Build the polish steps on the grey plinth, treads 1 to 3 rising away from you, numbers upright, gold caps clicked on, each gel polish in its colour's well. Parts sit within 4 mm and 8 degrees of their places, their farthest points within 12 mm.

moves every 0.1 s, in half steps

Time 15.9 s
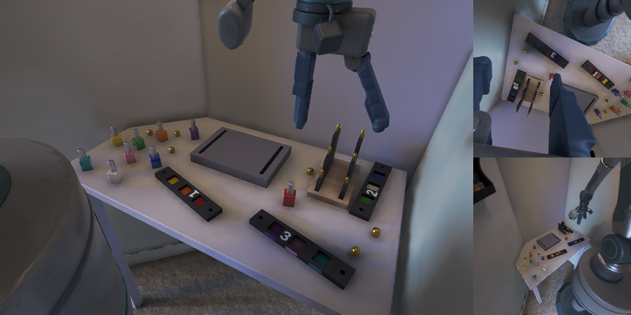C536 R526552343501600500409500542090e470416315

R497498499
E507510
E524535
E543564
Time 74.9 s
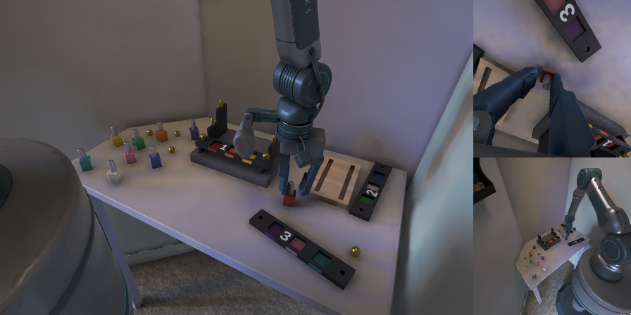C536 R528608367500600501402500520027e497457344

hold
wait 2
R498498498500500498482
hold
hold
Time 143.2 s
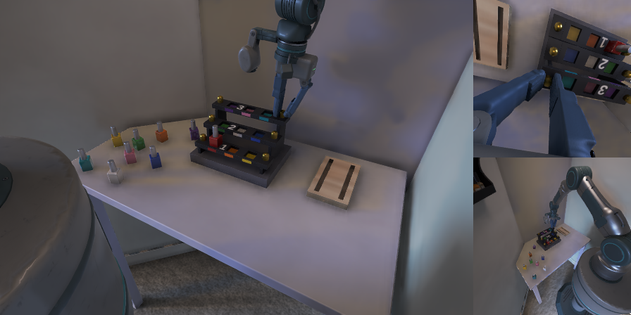C536 R527583412493600505413492549014e484454357

R497498499500500500513
hold
hold
hold
hold
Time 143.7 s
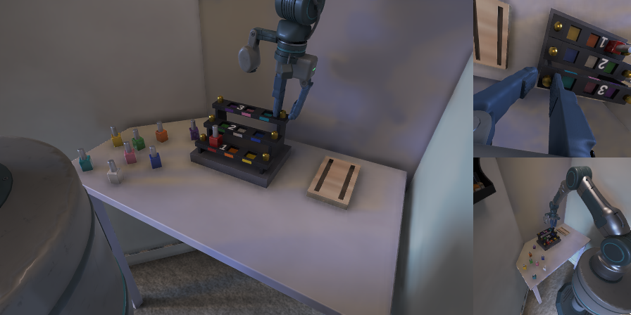C536 R527583412493600505413491549027e484455357

R496486500
R492472502
R483446503499508498500
R471424502496520497500
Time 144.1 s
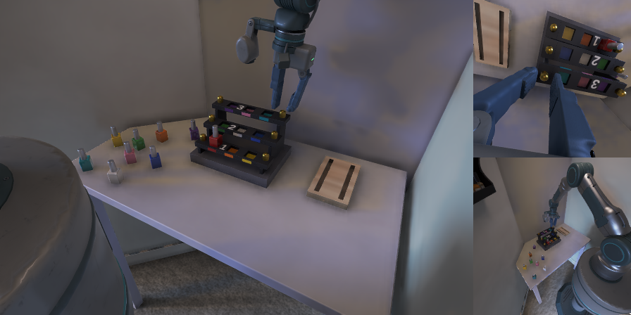C536 R525575413494600505415492553027e482451356

R446426504496528498500
R418450506497530499500
R400478512497528500500
R395496517496526498500
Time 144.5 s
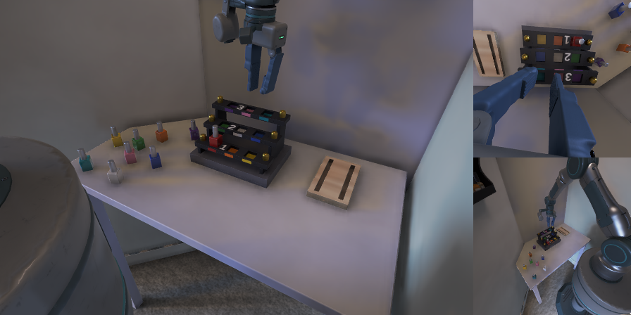C536 R510567414496600504427494568027e471439355

R396512523496526498500
R400520530499526499500
R406530539499528499500
R412536545498528499500
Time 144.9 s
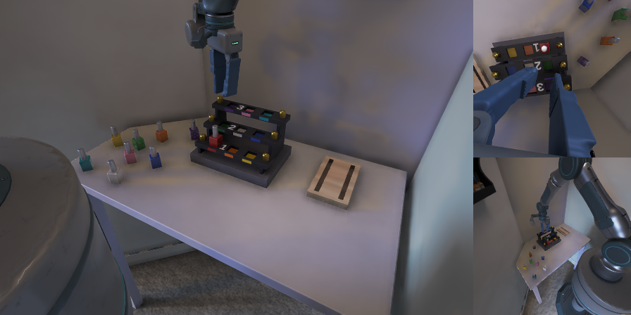C536 R487572422498600502444497583027e460438361

R419544550498526499500
R425550554498526499500
R432556557498526499500
R438560558501526498500
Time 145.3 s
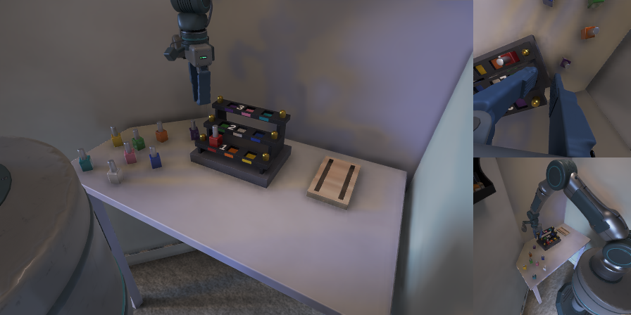C536 R472584434499600500461499592027e452448372

R450564552501522498500
R460564540501516498500
R475550523
R489530509502502501500
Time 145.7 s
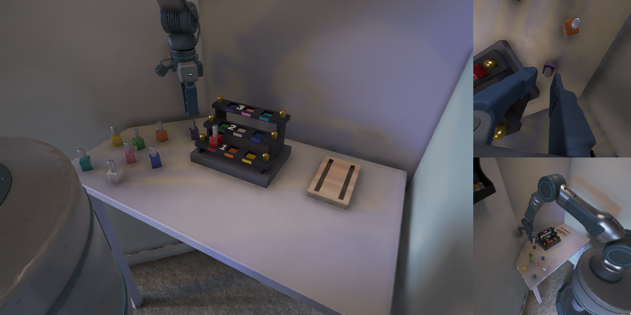C536 R464596442501600500470500595027e447460380

R500514500
R503508499
hold
hold
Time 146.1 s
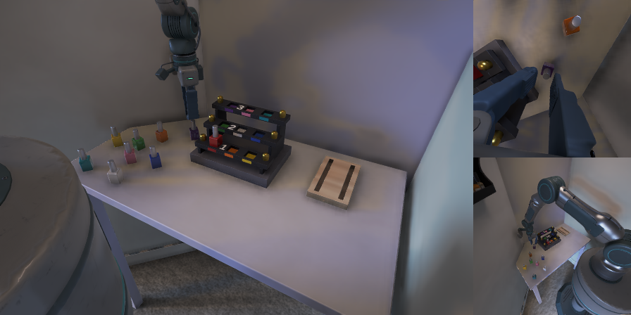C536 R464598442500600501470500595027e448462381

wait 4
R501498496
hold
hold
hold
R501508496
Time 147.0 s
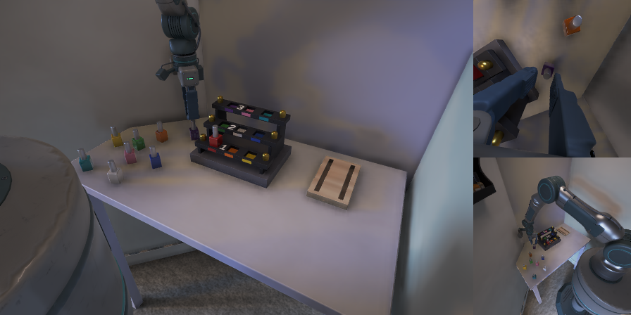C536 R464598442500600501470500595027e448462381

R502522494
R502534494
R501538496
R501532496
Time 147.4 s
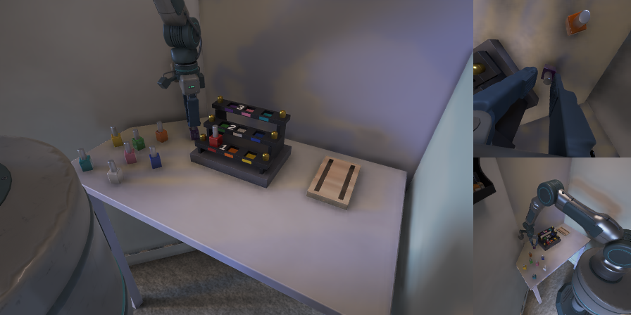C536 R465605441500600500470500595027e449467383

R501522498
hold
hold
R501496498
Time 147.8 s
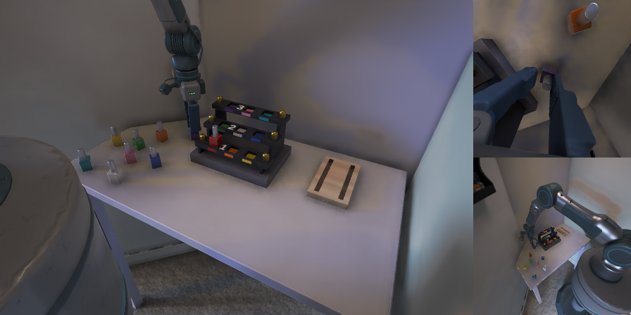C536 R465608441500600501470500595027e449469384

R501498498
R501498498500502500482
hold
hold
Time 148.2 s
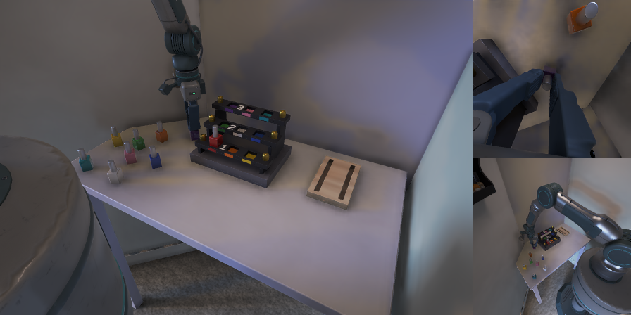C536 R465608441500600500471500596014e449469384

hold
R499494498502498501500
R499478498502494501500
R501454496500490500495
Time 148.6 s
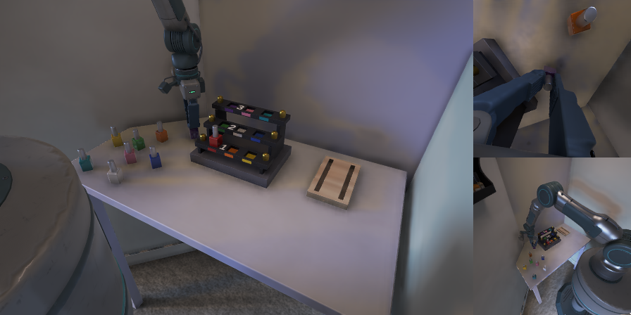C536 R465606441500600501468499595014e449468383

R504422493500480500500
R508398484499470502500
R515388474501464503500
R523392460501462503500
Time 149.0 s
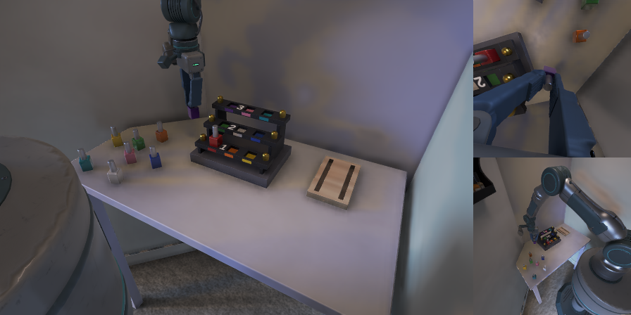C536 R467585437499600502448498585014e448453376

R535400451501462503500
R544408445501464503500
R558422451502464501500
R570438466500462500500
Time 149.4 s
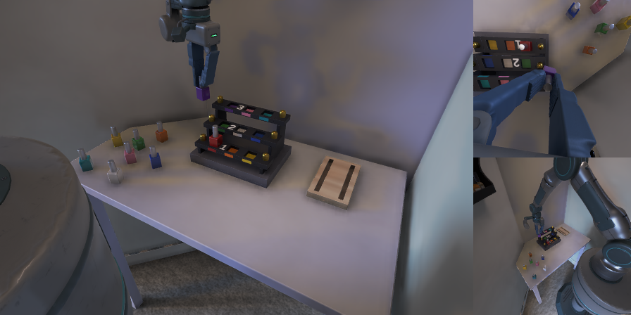C536 R477567427497600504426496568014e452437363

R584466491500462500500
R586492511500466500500
R569518516500476500500
R545532511502486499500
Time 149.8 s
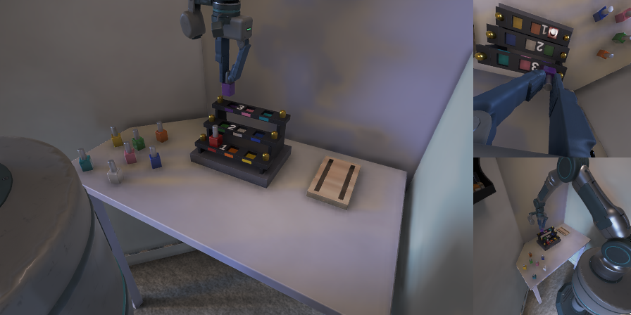C536 R493568429496600502414495550014e461441363

R521532504
R504524500
R499514498
R499508498
